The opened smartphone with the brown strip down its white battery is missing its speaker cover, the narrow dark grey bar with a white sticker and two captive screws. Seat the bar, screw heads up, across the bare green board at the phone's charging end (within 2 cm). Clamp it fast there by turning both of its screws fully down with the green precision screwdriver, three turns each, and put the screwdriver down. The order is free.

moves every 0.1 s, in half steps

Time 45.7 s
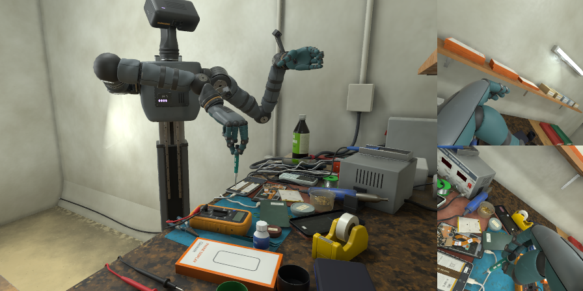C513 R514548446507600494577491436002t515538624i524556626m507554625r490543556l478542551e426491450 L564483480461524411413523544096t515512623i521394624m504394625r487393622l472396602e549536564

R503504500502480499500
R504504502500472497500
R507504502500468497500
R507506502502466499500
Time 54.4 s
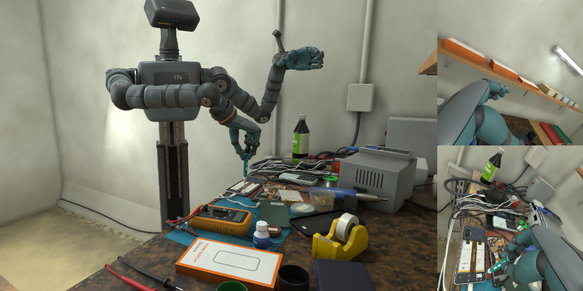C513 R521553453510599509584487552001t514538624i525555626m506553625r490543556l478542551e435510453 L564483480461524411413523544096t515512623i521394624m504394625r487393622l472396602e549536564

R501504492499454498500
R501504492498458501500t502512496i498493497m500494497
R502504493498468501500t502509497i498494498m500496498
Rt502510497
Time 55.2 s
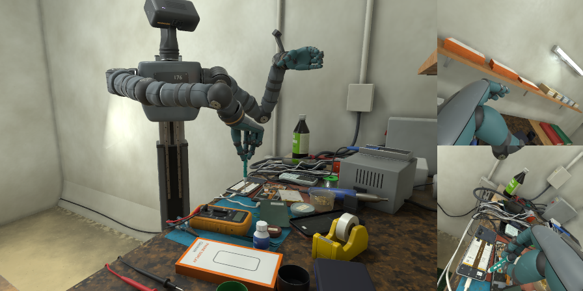C513 R521553453508599511567487573002t515538624i524555626m506553625r490543556l478542551e450507461 L564483480461524411413523544096t515512623i521394624m504394625r487393622l472396602e549536564

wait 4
R502504493
hold
hold
hold
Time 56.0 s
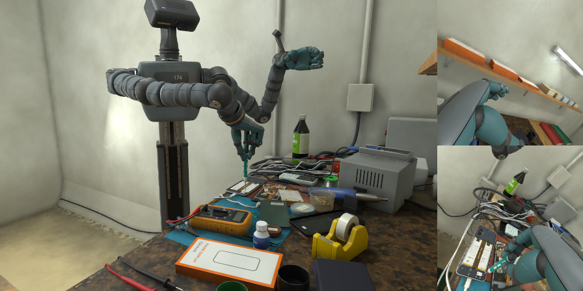C513 R521553453508599510567487573002t515538624i524555626m506553625r490543556l478542551e450507461 L564483480461524411413523544096t515512623i521394624m504394625r487393622l472396602e549536564

R505506494
R507508492
hold
Re494488495
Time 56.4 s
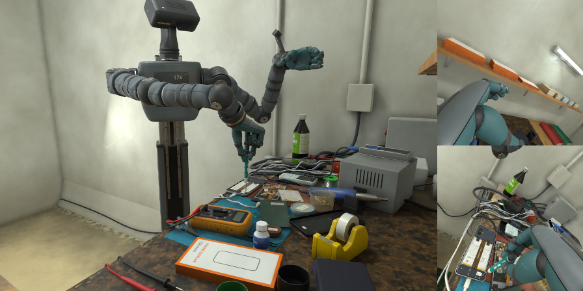C513 R521554453507599510567487573002t515538624i524555626m506553625r490543556l478542551e451507462 L564483480461524411413523544096t515512623i521394624m504394625r487393622l472396602e549536564

hold
R502506493
R502512493
hold
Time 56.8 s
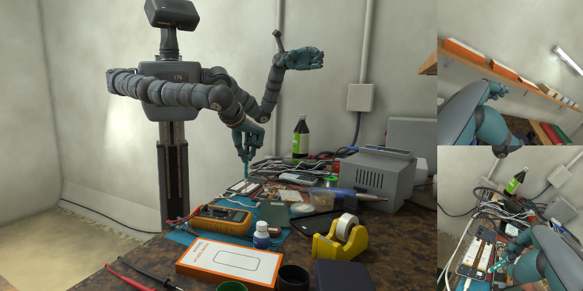C513 R521554453508599511567487573002t515538624i524555626m506553625r490543556l478542551e451506461 L564483480461524411413523544096t515512623i521394624m504394625r487393622l472396602e549536564

Ri498493497
Rt501512496m499495498
Rt501514495i498492497
Rt501515495m500494497
R502506493500512500500m500494497
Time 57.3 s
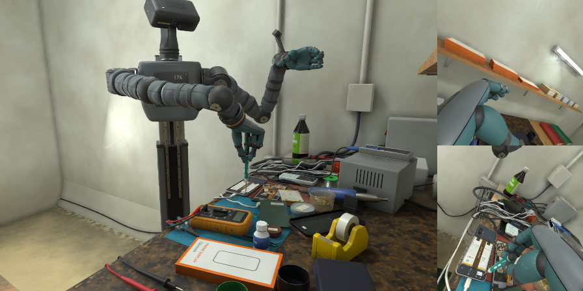C513 R521554453508599511567487573001t514538624i525555626m506553625r490543556l478542551e451506461 L564483480461524411413523544096t515512623i521394624m504394625r487393622l472396602e549536564

R502506493500530500500i497491497e433500455
R498506494500540500500t502514495
R496506495500546500500
R499506496500556500500
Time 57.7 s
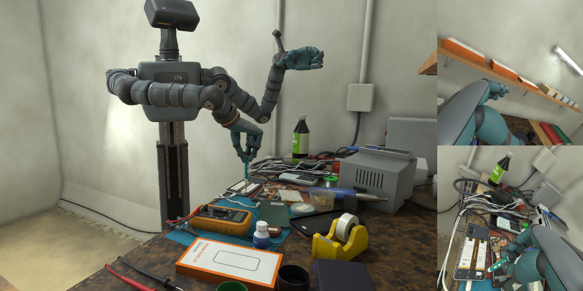C513 R521554452510599507584488552001t514538624i524555626m506553625r490543556l478542551e437506453 L563483480461524411413523544096t515512623i521394624m504394625r487393622l472396602e549536564

R500506497500562500500
R499506498500562500500e458436484 Le494506499
R499506498502554499500e482412496
R499506498502544499500
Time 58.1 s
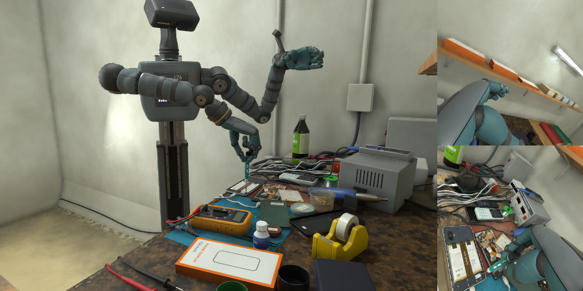C513 R522554452512599502599487511001t514538624i524555626m506553625r490543556l478542551e429495450 L564483480461524411413523544096t515512623i521394624m504394625r487393622l472396602e549536563

R498506497500538500500e514420515
R498506497500536500500e520430520
R498506497500534500500e519448518
R499508498500534500500e512480509
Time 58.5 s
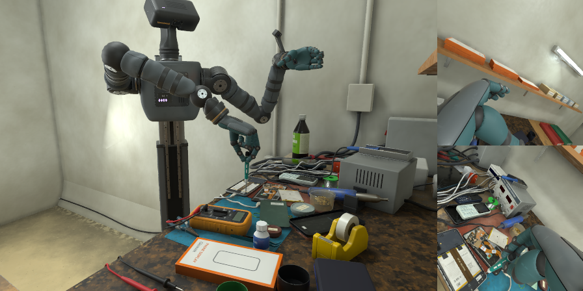C513 R521554453513599499598487484001t514538624i524555626m506553625r490543556l478542551e431482453 L564483480461524411413523544096t515512623i521394624m504394625r487393622l472396602e549536563

R499506496500534500500e500512497
R501506494501540502500e498538491
R501506494500552500500e506558491
R499506496497562500500e518566497
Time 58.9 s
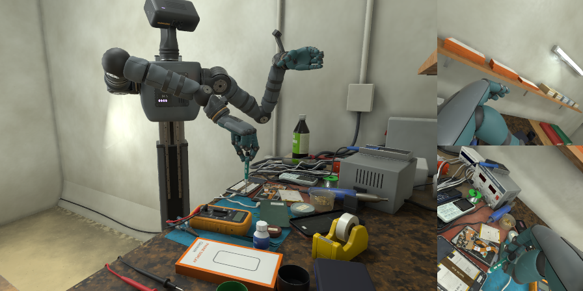C513 R521555453512599495589487455001t514538624i524555626m506553625r490543556l478542551e431489451 L564483480461524411413523544096t515512623i521394624m504394625r487393622l472396602e549536563

R500506497497564500500e532568506
R502506499500562500500e542568516
R500506497500564500500e548568524
R498506497500564500500e558560534
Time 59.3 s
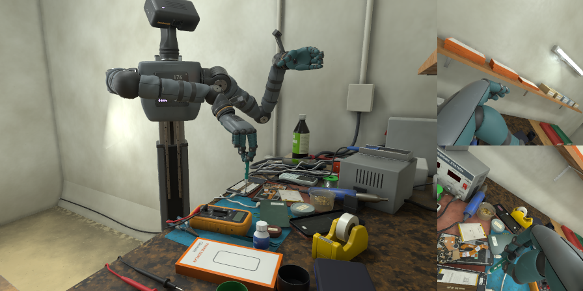C513 R522554452509599490558487420001t514539624i524555626m506553625r490543556l478542551e439504454 L564483480461524411413523544096t515512623i521394624m504394625r487393622l472396602e549536563

R499506498500562500500
R499506498500546500500
R499506498498522501500
hold
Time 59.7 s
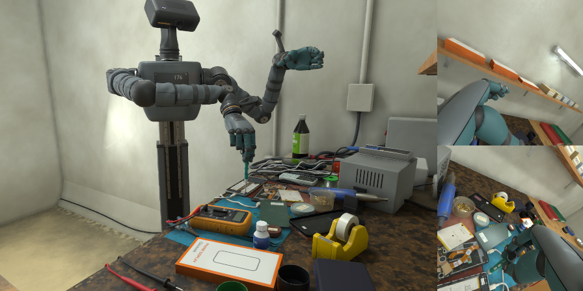C513 R521554453505599487530486406001t514539624i524555626m506553625r490543556l478542551e447508459 L564483480461524411413523544096t515512623i521394624m504394625r487393622l472396602e549536563

R498506497501502502500
hold
hold
R498500497
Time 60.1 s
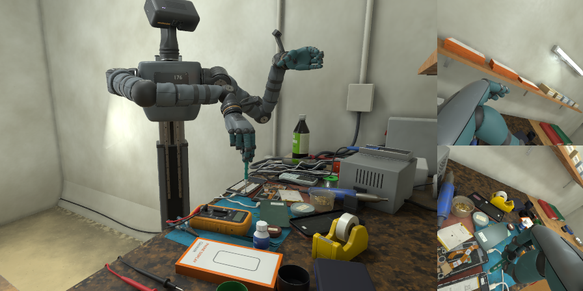C513 R521554452505599487529486405001t514539624i524555626m506553625r490543556l478542551e447508459 L564483480461524411413523544096t515512623i521394624m504394625r487393622l472396602e549536563

R498492497
R499490496500476500500t501511496i498492497m500495498
R499494498502438499500t500509497i499493497m500496498
R498498497502416499500t500510497
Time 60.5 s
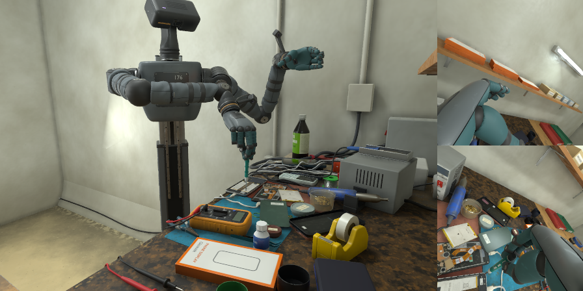C513 R521553453507599489549487414002t514538624i524555626m506554625r490543556l478542551e441508455 L564483480461524411413523544096t515512623i521394624m504394625r487393622l472396602e549536563

R498500497502408499500e423490465
R498502497500410500500t502512495i498493497m500494497
R499502498500418500500t503514495i497492497e452484484
R500502497502426499500m499493497e470478490
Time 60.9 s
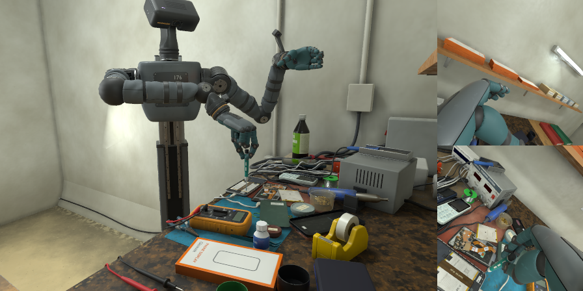C513 R521553453511599496592488462001t515538624i525555625m507554625r490543556l478542551e427506450 L564483480461524411413523544096t515512623i521394624m504394625r487393622l472396602e549536563

R501502494502434499500t502514495
R500502493500440497500m499494497
R498502494499442498500
R499502496500440500500
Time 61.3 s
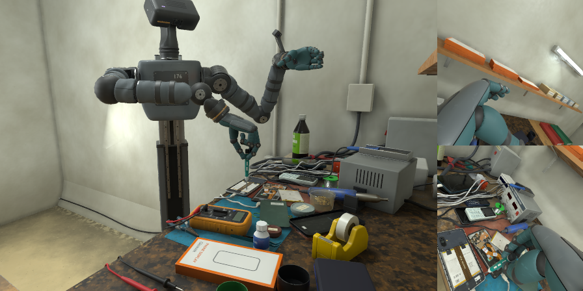C513 R521552452513599502599487507001t515538624i524555626m506553625r490543556l478542551e425506449 L564483480461524411413523544096t515512623i521394624m504394625r487393622l472396602e548536563

R502502496500436500500
R502502496500436500500
R500504497500442500500e549498518
R499506496499450498500e552484516
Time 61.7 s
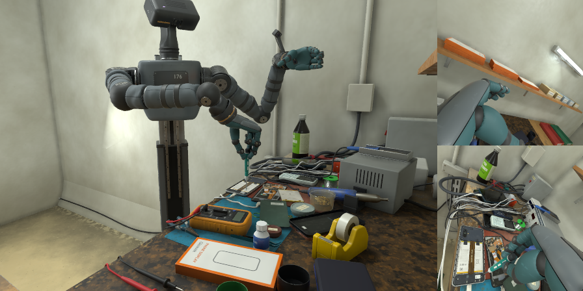C513 R521553453510599508586487550001t515538624i524555626m506553625r490543556l478542551e436510453 L564483480461524411413523544096t515512623i521394624m504394625r487393622l472396602e549536563

R501504492499456498500
R502502493500458500500
R502504493500472500500
hold
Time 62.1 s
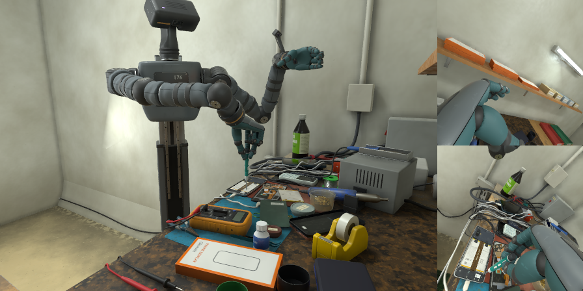C513 R522553453509599511568486572001t515538624i524555626m506553625r490543556l478542551e449507460 L564483480461524411413523544096t515512623i521394624m504394625r487393622l472396602e549536563

R500504490500498500500
hold
hold
R501506492
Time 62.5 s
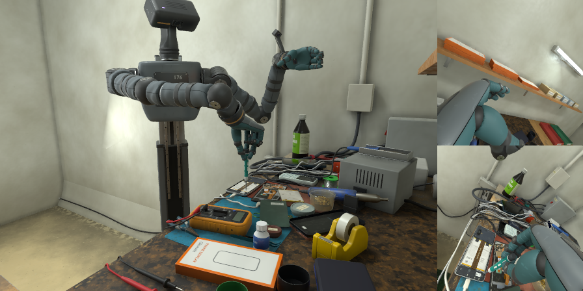C513 R521553453509599511567486573001t515538624i524555626m506553625r490543556l478542551e450507460 L564483480461524411413523544096t515512623i521394624m504394625r487393622l472396602e549536563

R500512490t500514495
R500514490
R501514492
Rt501509497i499493497m500497498
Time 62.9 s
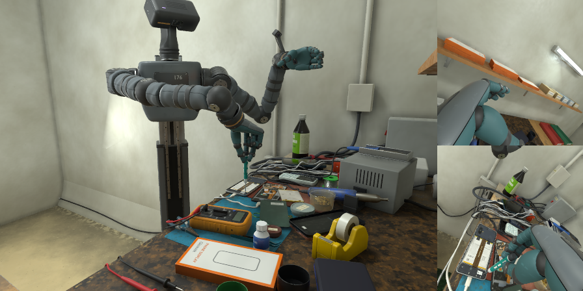C513 R521555452509599511567486573001t514538624i524555626m506553625r490543556l478542551e450508461 L564483480461524411413523544096t515512623i521394624m504394625r487393622l472396602e549536563

Rt501510497
Rt501512496i498492497m500496498
Rt502513495m500494497
R502506493498502501500t503514495
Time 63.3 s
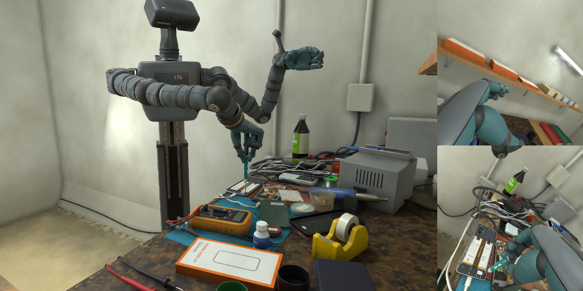C513 R521555452509599511567486573001t514539624i524555625m506554624r490543556l478542551e450508461 L564483480461524411413523544096t515512623i521394624m504394625r487393622l472396602e549536563

R501506494498518501500i498491497
R499506496500534500500
R496506495502544499500e420506458
R498508497501552502500
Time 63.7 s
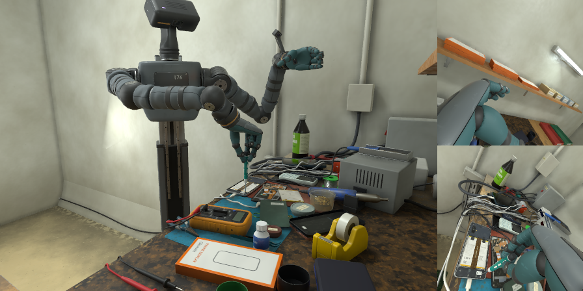C513 R521555452510599508581487557001t514539624i525555626m506554624r490543556l478542551e438510454 L564483480461524411413523544096t515512623i521394624m504394625r487393622l472396602e549536563

R499506498501560502500
R499506498500562500500e439464476
R497506500502562499500
R497506500502558499500
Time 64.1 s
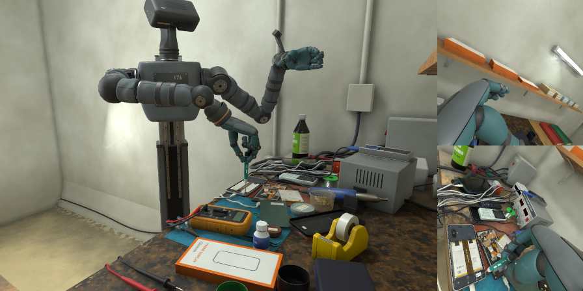C513 R521555452512599503598487516000t514539624i525555626m506554624r490543556l478542551e427503449 L564483480461524411413523544096t515512623i521394624m504394625r487393622l472396602e549536563

R497508500502552499500e492452496
R498508501503550500500e496486498
R497508500501556502500e503506500 Le496502501
R498508497500560500500
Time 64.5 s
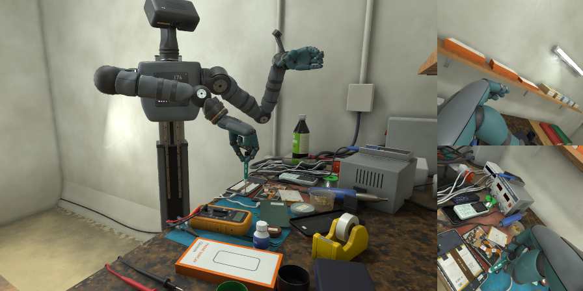C513 R521555453512599498596488477000t514539624i525555626m506554624r490543556l478542551e426499449 L564483480461524411413523544096t515512623i521394624m504394625r487393622l472396602e549536563

R500506497500562500500
R500506497500564500500e533522510
R502506499500564500500e543546517
R500506500500562500500e547550522
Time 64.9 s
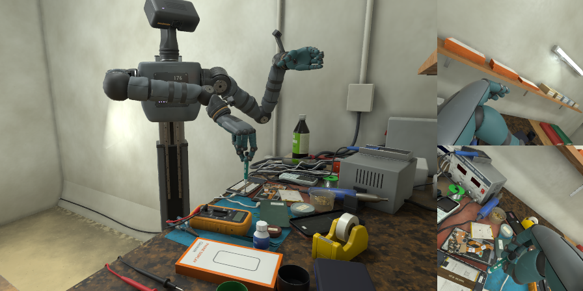C513 R521555453511599493576487436000t514539624i525555626m506554624r490543556l478542551e432505451 L564483480461524411413523544096t515512623i521394624m504394625r487393622l472396602e549536563

R499506498500564500500
R499506498500564500500
R500506497501562502500
R499506498501548502500
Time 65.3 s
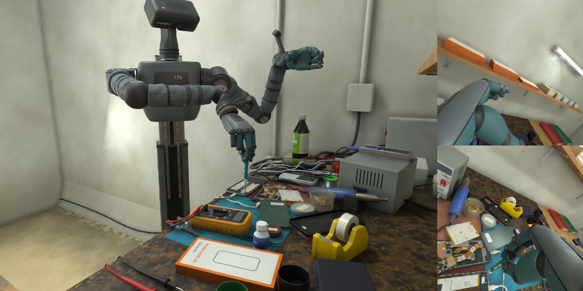C513 R521555453507599489539487409000t514539624i525555626m506554624r490543556l478542551e444510457 L564483480461524411413523544096t515512623i521394624m504394625r487393622l472396602e549536563

R499506498500524500500
R498506497500508500500
hold
hold
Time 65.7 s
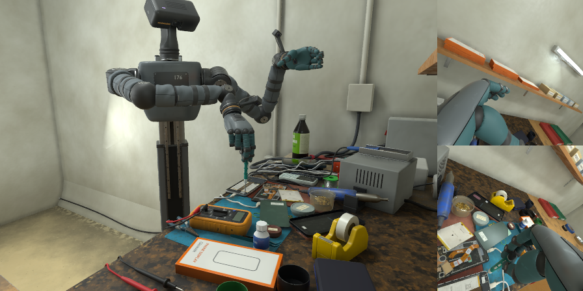C513 R521555453505599488529487405000t514539624i525555626m506554624r490543556l478542551e447510459 L564483480461524411413523544096t515512623i521394624m504394625r487393622l472396602e549536563

R499498498
R499490498500494500500
R500490497500462500500t502511496i498493497m500495498e469484479
R499496496500426500500e435482461
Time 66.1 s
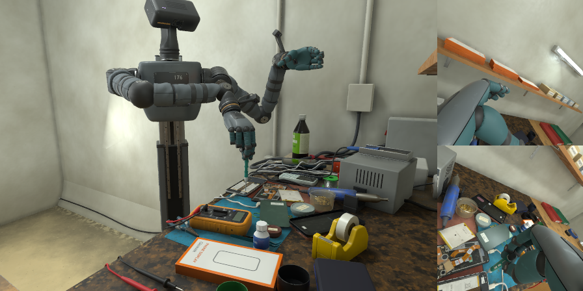C513 R521553453506599489540487409001t515539624i525555626m506554624r490543556l478542551e444508457 L564483480461524411413523544096t515512623i521394624m504394625r487393622l472396602e549536563

R495502494500410500500t502512496i497492497m500494498
R495502494500408500500t502514495m500493497
R498502497500414500500
R500502497500422500500i498491497e462474486
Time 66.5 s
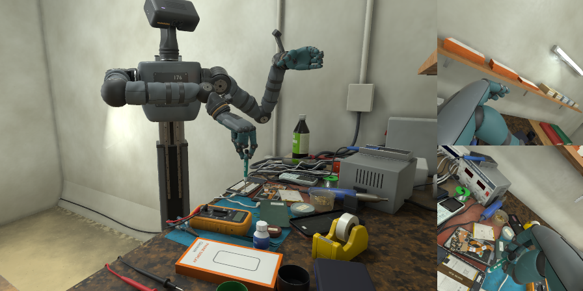C513 R521553453511599495588488453001t515539624i524556626m506553625r490543556l478542551e428507450 L563483480461524411413523544096t515512623i521394624m504394625r487393622l472396602e549536563

R499502496502428499500
R500502493502434499500
R500502493500440500500
R501502494500440500500
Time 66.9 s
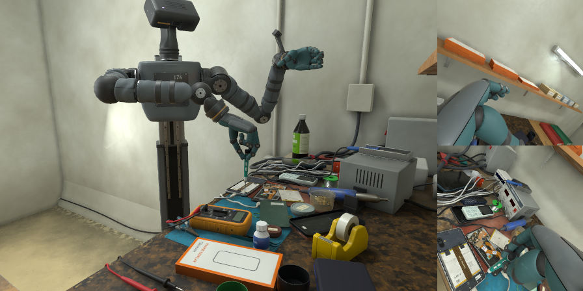C513 R521553452512599501599488501001t515539624i525555626m506553625r490543556l478542551e425505449 L564483480461524411413523544096t515512623i521394624m504394625r487393622l472396602e549536563

R499504496500436500500
R501502494499432498500e539518515
R501502494500438497500
R500504497500446500500e553492520
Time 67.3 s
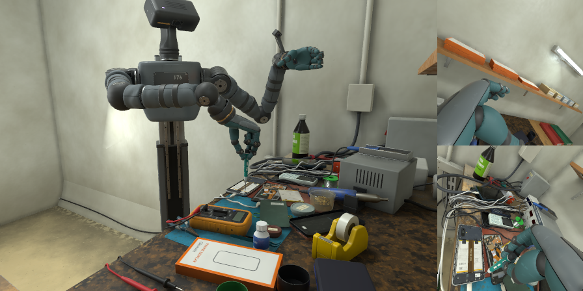C513 R521553452511599507588487546001t515539624i525555626m506553625r490543556l478542551e434510453 L564483480461524411413523544096t515512623i521394624m504394625r487393622l472396602e549536563

R501506494500452500500
R503504490499456498500t501511496i498493497m499495497
R501504492499466498500t500509497i498494498m499496498
R501502494498484501500
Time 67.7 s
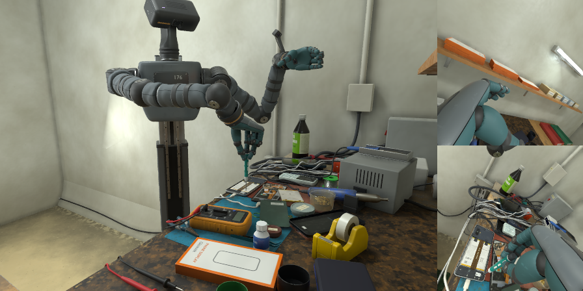C513 R521553453509599510569487571001t515538624i524555626m506553625r490543556l478542551e448508459 L564483480461524411413523544096t515512623i521394624m504394625r487393622l472396602e549536563

R501504492t501509497m500496498
R501504492500500500500
R501504492
hold
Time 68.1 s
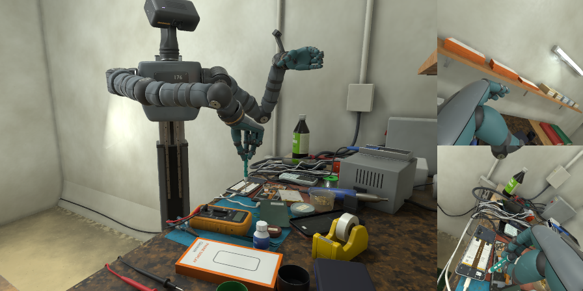C513 R521553453508599510567487573001t515538624i524556626m506553625r490543556l478542551e449507460 L564483480461524411413523544096t515512623i521394624m504394625r487393622l472396602e549536563

R502506493
R501508494
R499510496
R499512496
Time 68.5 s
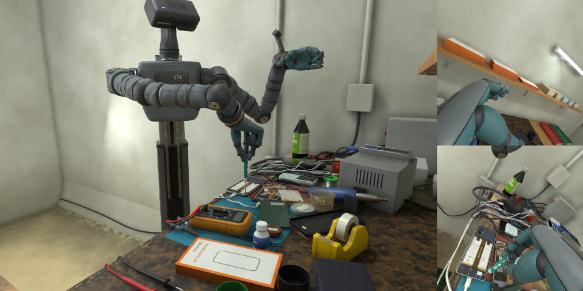C513 R521554453508599510568487573001t515538624i524556626m506553625r490543556l478542551e448508460 L564483480461524411413523544096t515512623i521394624m504394625r487393622l472396602e549536563

R502512496
hold
Ri498493497
Rt501511496i498492497m500495497
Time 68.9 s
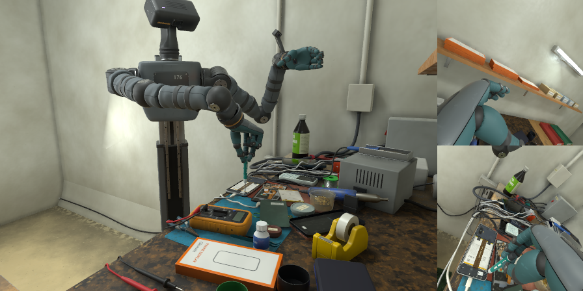C513 R521555453508599510568487573001t515538624i524555626m506553624r490543556l478542551e448509460 L564483480461524411413523544096t515512623i521394624m504394625r487393622l472396602e549536563

Rt501513496m500494497
R502502493t501514495i498492497
R502498493
R502494493t501511496
R502494496t500508497i499494498m500496498
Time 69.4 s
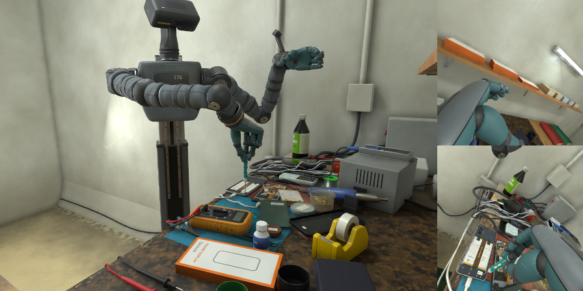C513 R521554453508599510567487573001t515538624i524555626m506553625r490543556l478542551e448508460 L564483480461524411413523544096t515512623i521394624m504394625r487393622l472396602e549536563

R502496496
Rt500509497
hold
hold
R502506493
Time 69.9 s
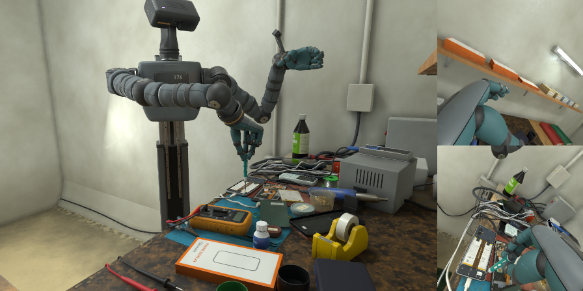C513 R521553453508599510568487573001t514538624i525555626m506553625r490543556l478542551e448508459 L564483480461524411413523544096t515512623i521394624m504394625r487393622l472396602e549536563

R502508493
R504512495
R504512495
hold
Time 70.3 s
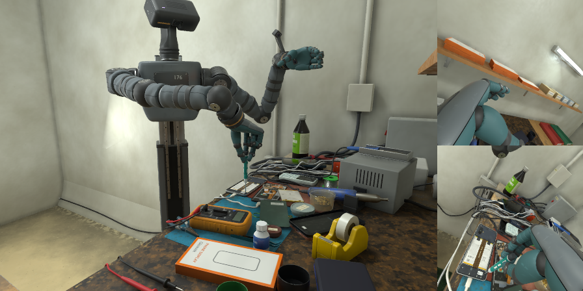C513 R521555453508599510568487573001t514538624i525555626m506553625r490543556l478542551e449508460 L564483480461524411413523544096t515512623i521394624m504394625r487393622l472396602e549536563

hold
R501506494500518500500e458500472
R501506494500538500500
R496506495500548500500t502511497i497493498m500495498
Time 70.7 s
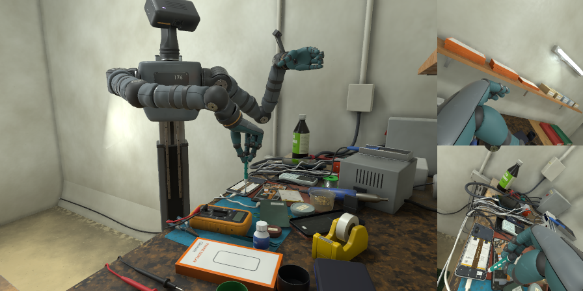C513 R521555453509599508577488563001t514538624i525555626m506554625r490543556l478542551e441509456 L564483480461524411413523544096t515512623i521394624m504394625r487393622l472396602e549536563

R499506496500556500500t502513496i497492497m500494498
R500504497500560500500t502514495m500494497
R500506500502562499500i498491496
R499506498502560499500e463444485
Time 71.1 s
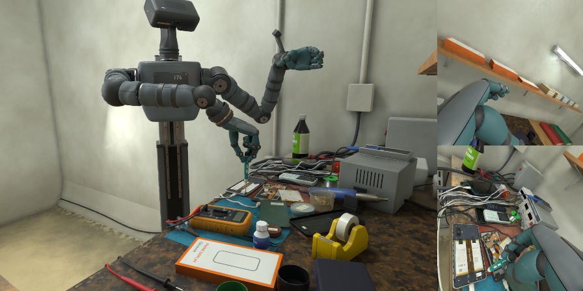C513 R521555452512599503596488524001t515539624i524555626m506554625r490543556l478542551e428506450 L564483480461524411413523544096t515512623i521394624m504394625r487393622l472396602e549536563

R499504498502556499500m499493497
R497506500500552500500e495460496
R498506501501552502500e496500498
R500504497502556499500
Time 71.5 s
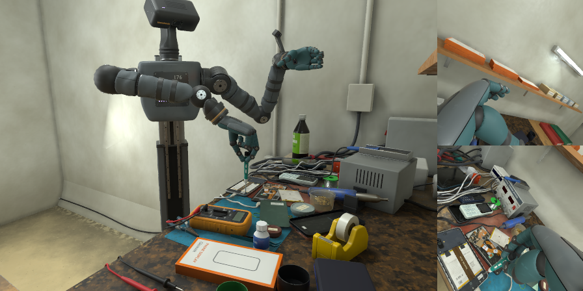C513 R521555453512599499598488485000t514539624i525555625m505553625r490543556l478542551e426499449 L564483480461524411413523544096t515512623i521394624m504394625r487393622l472396602e549536563

R502504493502560499500
R504504495500562500500
R503504498500564500500e541534514
R500504497500564500500e542554518
